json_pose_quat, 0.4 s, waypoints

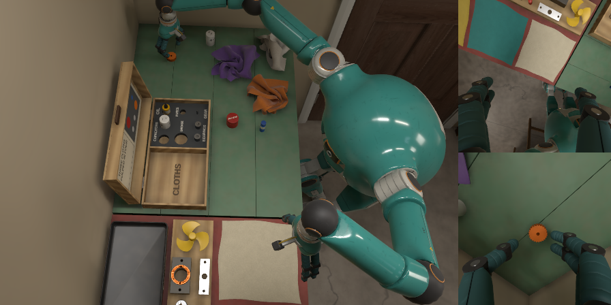R 534 -612 818, 0 -1 -100, 87 50 -1, 51, tips 0 -35 145, 12 33 147, -12 33 147. L 445 297 1095, 0 0 -100, 0 -100 0, 126, tips 0 75 145, 12 -74 147, -12 -74 147. Base. Camera 722 465 2126, -17 -40 -90, -95 32 4
{"right": {"position": [0.534, -0.612, 0.818], "rotation": [0.002, 0.500, 0.866, -0.006], "gripper": 0.051, "thumb": [0.000, -0.035, 0.145], "index": [0.012, 0.033, 0.147], "middle": [-0.012, 0.033, 0.147]}, "left": {"position": [0.445, 0.297, 1.095], "rotation": [0.000, -1.000, 0.000, 0.000], "gripper": 0.126, "thumb": [0.000, 0.075, 0.145], "index": [0.012, -0.074, 0.147], "middle": [-0.012, -0.074, 0.147]}, "base": [0.000, 0.000, 0.000]}

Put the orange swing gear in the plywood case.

{"right": {"position": [0.537, -0.611, 0.807], "rotation": [0.004, 0.499, 0.866, -0.006], "index": [0.012, 0.032, 0.147], "middle": [-0.012, 0.032, 0.147]}}
